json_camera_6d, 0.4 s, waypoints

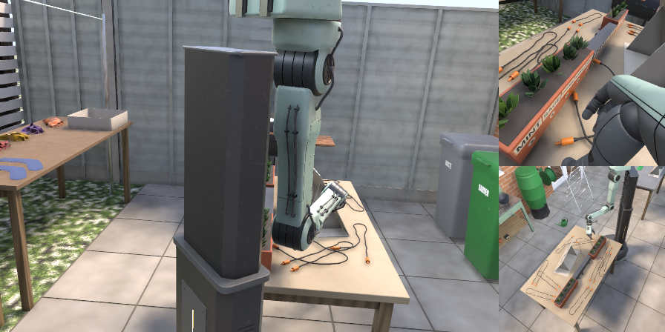R 163 275 1508, -39 91 13, -6 -17 98, 45, tips 20 12 147, 19 100 148, 8 52 90, -13 49 80. Base. Camera 803, 5 -95 -30
{"arm": {"position": [0.163, 0.275, 1.508], "rotation": [-0.917, -0.381, -0.118, -0.058, -0.167, 0.984], "gripper": 0.045, "thumb": [0.020, 0.012, 0.147], "index": [0.019, 0.100, 0.148], "middle": [0.008, 0.052, 0.090], "ring": [-0.013, 0.049, 0.080]}, "base": [0.000, 0.000, 0.000]}

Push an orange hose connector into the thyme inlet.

{"arm": {"position": [0.130, 0.292, 1.584], "rotation": [-0.881, -0.453, -0.139, -0.009, -0.278, 0.961], "gripper": 0.045, "thumb": [0.020, 0.012, 0.147], "index": [0.019, 0.100, 0.148], "middle": [0.008, 0.052, 0.089], "ring": [-0.013, 0.049, 0.080]}, "base": [0.000, 0.000, 0.000]}
